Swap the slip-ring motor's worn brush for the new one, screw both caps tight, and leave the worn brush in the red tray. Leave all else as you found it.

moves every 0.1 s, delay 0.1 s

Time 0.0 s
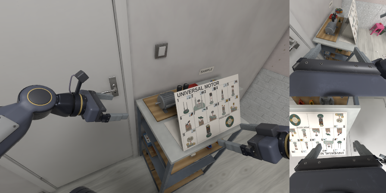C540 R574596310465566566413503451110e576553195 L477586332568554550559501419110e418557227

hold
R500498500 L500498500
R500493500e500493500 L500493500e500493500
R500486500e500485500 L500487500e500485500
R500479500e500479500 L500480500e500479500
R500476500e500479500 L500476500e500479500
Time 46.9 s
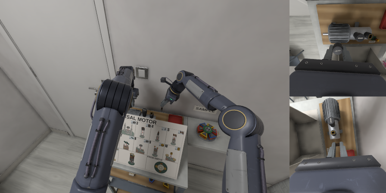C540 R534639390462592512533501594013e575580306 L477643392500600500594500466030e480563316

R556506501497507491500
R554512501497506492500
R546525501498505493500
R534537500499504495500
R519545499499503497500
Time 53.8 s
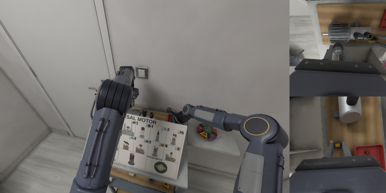C540 R535678372451587512524500597028e592587304 L477643392500600500594500466030e480563316

hold
hold
hold
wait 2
R500489499
R500478499
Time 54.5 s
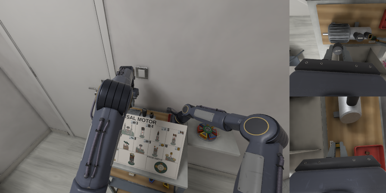C540 R535678372451587512524500597013e592586303 L477643392500600500594500466030e480563316

R500465499
R500458499
R500452499
R498451500
R493452504
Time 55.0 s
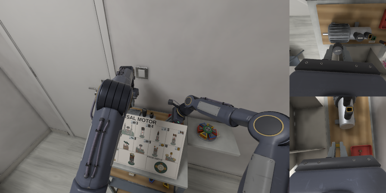C540 R535657372451587512524500597013e590575297 L477643392500600500594500466030e480563316

R487456510
R476472518
R467488524
R463500527
R464506526
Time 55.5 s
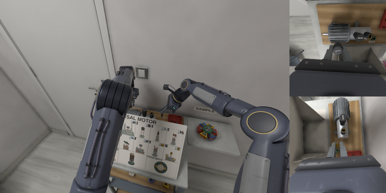C540 R523642381451587511524501597013e578577303 L477643392500600500594500466030e480563316

R472508520
R482506513
R492502505
hold
hold
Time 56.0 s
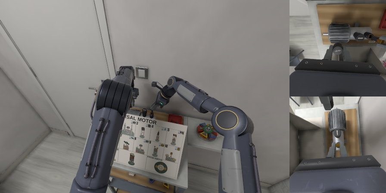C540 R512645389451587512524500597013e570583309 L478643392500600500594500466030e480563316

R501499499
hold
hold
hold
R499502499
R498506500
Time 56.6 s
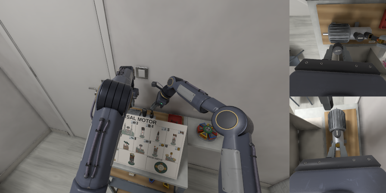C540 R512645389451587512524500597013e570583309 L478643392500600500594500466030e480563316

R499509500
R500510499
R500511498
R501514499
R500515499
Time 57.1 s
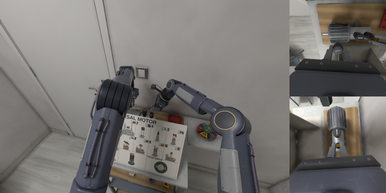C540 R512651389451587512524500597013e570586311 L478643392500600500594500466030e480563316

R500513499
R500510499
R500507499
hold
hold
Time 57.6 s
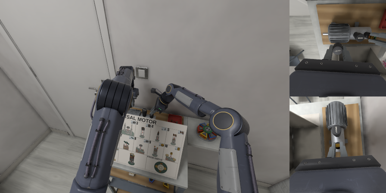C540 R512656389451586512524500597013e570588312 L478643392500600500594500466030e480563316

R501500499500500500515
hold
hold
hold
hold
hold
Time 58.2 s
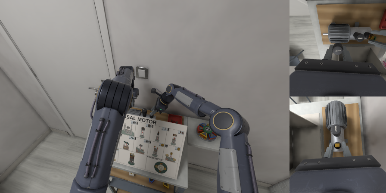C540 R512657389451586512524500597028e570588311 L478643392500600500594500466030e480563316

R499497498
R500489499
R502478498500500499511
R511470496
R524469492500500499532
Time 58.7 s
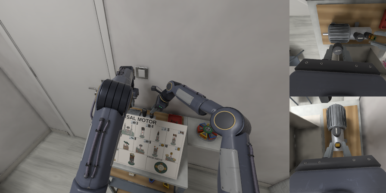C540 R514649388452587512524500597028e571584309 L478643392500600500594500466030e480563316

R539478488500500498500
R550489485499500497540 L503499499
R554496483499500497540e533493485 L513500498
R555496483499499498540e532494483 L525502496
R555496483499500498534e527493483 L540503494
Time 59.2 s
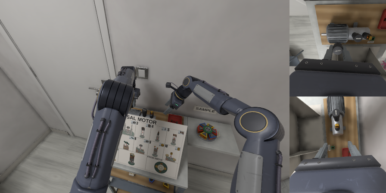C540 R539642382456589511524500597081e586577300 L483644391500600500594500466030e482563316

R552496484499500497529e522494484 L551503493
R540497487 L554503493
R527498491499500498500 L551504494
R513498495 L540503495
L529502495
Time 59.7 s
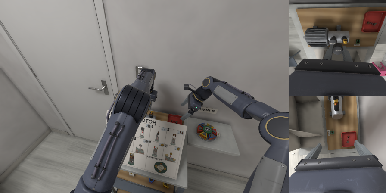C540 R558641376459591510524500597110e593574294 L509646389500600500594500466030e494568314

L513501497
hold
hold
hold
hold
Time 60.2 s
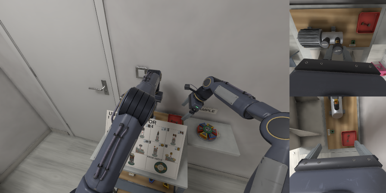C540 R558641376459591510524501597110e594574294 L512646388500600500594500466030e495569314

hold
L498499500
hold
L499499499
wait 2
L499503499
L499508499
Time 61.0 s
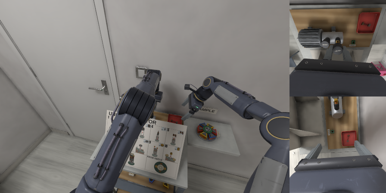C540 R558641376459591510524501597110e594574294 L512647389500600500594500466030e495569314

L500512499
L500513498
L499515498
L499517499
L499514499
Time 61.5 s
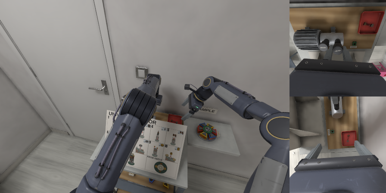C540 R558641376459591510524500597110e594574294 L512655388500600500594500466030e497571315

L499509499
L499504499
hold
hold
L500501499500513500500
L500501499500528500500
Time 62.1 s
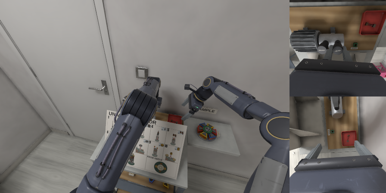C540 R558641376459591510524500597110e594574294 L512657389500600500593500464030e497572316

L499501499500542500500
L499501499500550500500
L499501499500555500500
L500501499500554500500
L500501499500556499500
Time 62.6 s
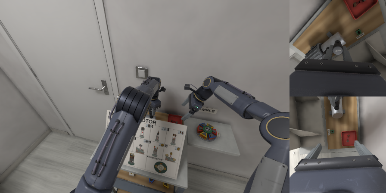C540 R558641376459591510524500597110e594574294 L512657389500600500536500407030e490570318

L500501499500556499500
L500501499500556500500
L500501499500556500500
L500501498500555499500
L500500498500554500500
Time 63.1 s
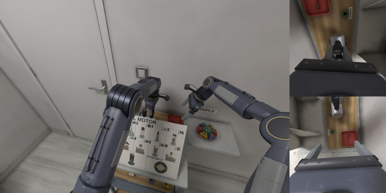C540 R558641376459591510524500597110e594574294 L512657389500600500440500420030e483569321

L500500498500555500500
L500500498500555500500
L500500498500556500500
L499500498500554500500
L499500498499555500500
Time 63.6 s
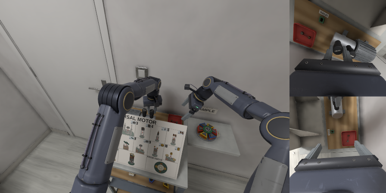C540 R558641376459591510524501597110e594574294 L512657389500600500400500509030e477570324

L499500498500554500500
L499500498500554500500
L499500498500555500500
L499500498500554500500
L499500498500554500500
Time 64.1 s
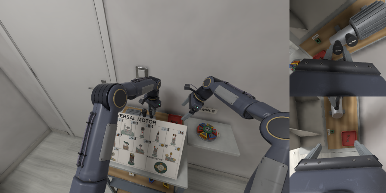C540 R558641376459591510524501597110e594574294 L512657388500600500455500589030e470572327

L499500499500554500500
L499500499500555500500
L499500499500554500500
L499500499500554500500
L499500499500554500500
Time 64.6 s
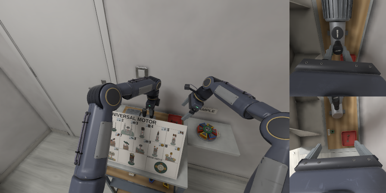C540 R558641376459591510524500597110e594574294 L513657388500600500551500586030e465575330

L499500499500555500500
L499500499500554500500
L499500499500554500500
L499500499500555500500
L499499499500553500500
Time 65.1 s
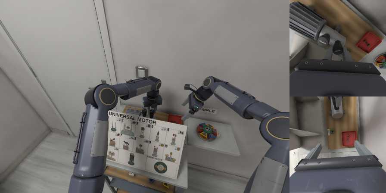C540 R558641376459591510524500597110e594574294 L512657388500600500600500502030e461578333

L499499499500545500500
L499499499500536500510
L500499499500520500508
hold
hold
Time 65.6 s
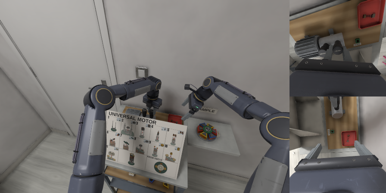C540 R558641376459591510524501597110e594574294 L512657388500600500582500443030e459580334

hold
hold
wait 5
L500500498
hold
hold
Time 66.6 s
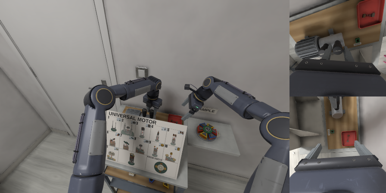C540 R558641376459591510524501597110e594574294 L513657388500600499582500443038e459580334

hold
L500499499501487500500
L500499499501472500500
L500499499500459500500
L499499499500450500500
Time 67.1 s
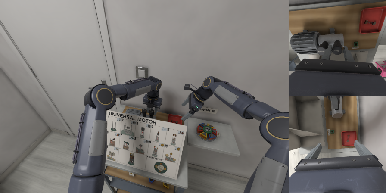C540 R558641376459591510524501597110e594574294 L513657388500600500597500475038e461578333

L499499499500446500500
L499499499500446500500
L499499499500447500500
L500499499500445500500
L500499499500446500500
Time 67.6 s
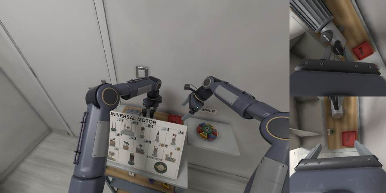C540 R558641376459591510524501597110e594574294 L513657388500600500572500569038e465575330

L500499499500446500500
L499499499500447500500
L499499499500446500500
L500499499500446500500
L500499499500446500500
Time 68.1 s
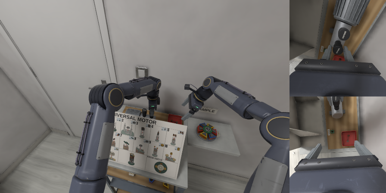C540 R558641376459591510524501597110e594574294 L513657388500600500480500598038e470572327

L500499499500446501500
L499499499500446501500
L499500499500445500500
L499500498500445500500
L499499499500445500500
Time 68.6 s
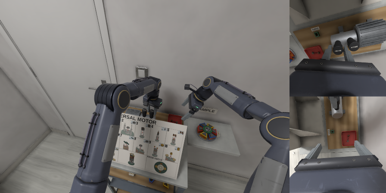C540 R558641376459591510524501597110e594574294 L513657388500600500406500535038e476570324

L500499499500446500500
L500499499500447500500
L499500499500446500500
L499500499500446500500
L500499499500446500500
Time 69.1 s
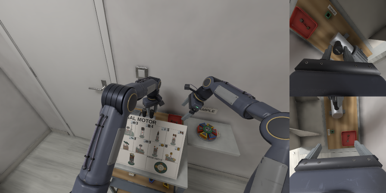C540 R558641376459591510524501597110e594574294 L513657388500600499421500439038e483570322

L500499499500447500500
L499499498500446500500
L499500498500447500500
L499499499500446500500
L499499499500446501500
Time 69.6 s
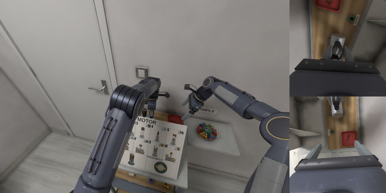C540 R558641376459591510524501597110e594574294 L513657388500600499509499400038e489570319

L500499499500446501500
L500500499501445500500
L499499500501448500500
L499499499500454500500
L499499499500465500500
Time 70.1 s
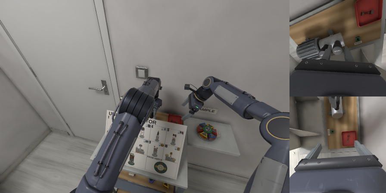C540 R558641376459591510524501597110e594574294 L513657388500600500587500450038e496572316

L499499499500481500500
hold
hold
L499500499500500500462
hold
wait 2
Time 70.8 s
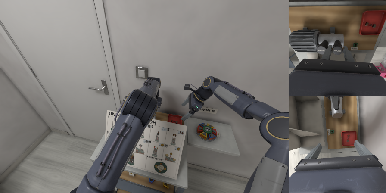C540 R558641376459591510524501597110e594574294 L512657388500600500594500466038e497572316

hold
L500499499
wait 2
L500499499500514500500
L500499499500529500500
L500499499500542500500
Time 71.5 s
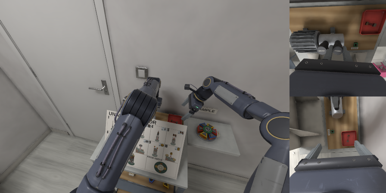C540 R558641376459591510524500597110e594574294 L512657388500600500589500454031e496572316

L500499499500550500500
L500499499500553499500
L500499499500554499500
L500499499500554499500
L500499499500554499500
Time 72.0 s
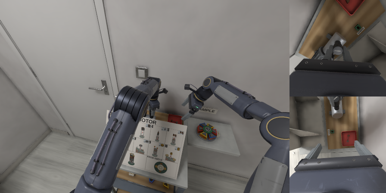C540 R558641376459591510524501597110e594574294 L512657389500600500516500401031e489570319

L500499498500555499500
L500499498500555500500
L500499498500555500500
L500499498499554499500
L500499498499555500500
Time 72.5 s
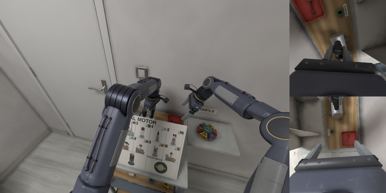C540 R558641376459591510524501597110e594574294 L512658388500600500424500435031e482569322

L500499498500554500500
L500499498500555500500
L500499498500554500500
L500499498500554500500
L500499498500554500500
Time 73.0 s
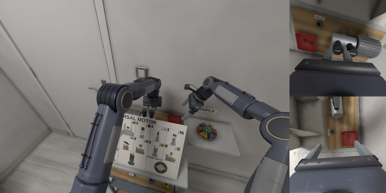C540 R558641376459591510524501597110e594574293 L513658388500600500404500529031e475570325

L500499498500555500500
L500499498500554500500
L500499498500554500500
L500499498500554500500
L500499498500554500500
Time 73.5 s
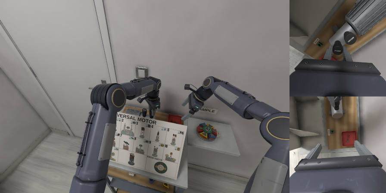C540 R558641376459591510524501597110e594574293 L513658388500600500474500597031e469572327

L500499498500554500500
L500499498500554500500
L500499499500554500500
L500499499500554500500
L500499499500555500500
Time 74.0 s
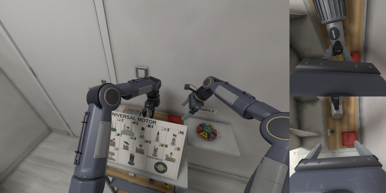C540 R558641376459591510524500597110e594574294 L513658388500600500567500574031e465575330

L500499499500555500500
L500499499500554500500
L500499499500553500500
L500499499500553500500
L500499499500545500500
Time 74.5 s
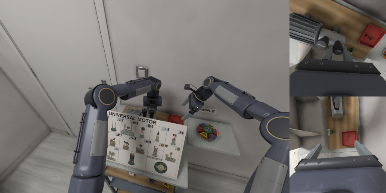C540 R558641376459591510524501597110e594574294 L513658388500600500598500481031e460579333

L500499499500534500510
L500499499500521500507
hold
hold
hold
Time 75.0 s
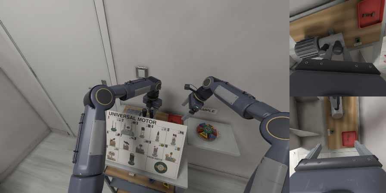C540 R558641376459591510524501597110e594574294 L513658388500600500582500442038e459580334

hold
hold
hold
L499499499500486500500
L500499499500472500500
L500499499500459500500
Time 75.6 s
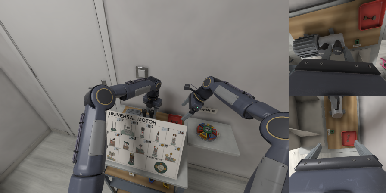C540 R558641376459591510524501597110e594574294 L513658388500600500592500460038e460579333

L500499498500450500500
L499499499500447500500
L499499499501446500500
L499499499500445500500
L500499498500446500500
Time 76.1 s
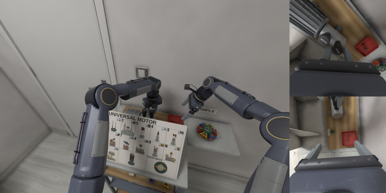C540 R558641376459591510524501597110e594574294 L513658388500600500585500553038e464576331

L500500499500446500500
L500499499500446500500
L499499499500446500500
L499499499500446500500
L500499499500446500500
